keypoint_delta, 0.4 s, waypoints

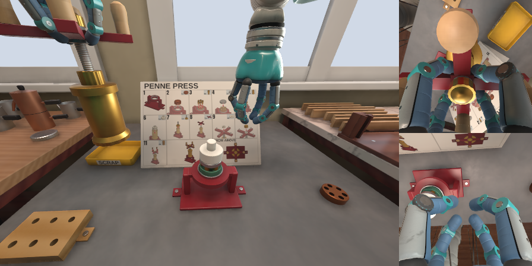R 111 109 278, -1 100 -1, 70 0 -72, 24, tips 0 -22 122, 16 0 121, 0 16 121, -16 0 121. L -189 -35 253, 0 100 0, -97 0 22, 29, tips 0 19 121, 23 0 122, 0 -23 122, -19 0 121. Base. Head 0 28. Camera 309, 0 47 88, 100 0 0

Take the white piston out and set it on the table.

R423500469500501505508500501t500501501i505500502m500505502r495500502 L439571502514500497485500504t501471480i453497449m504547449r540495467 B500500500
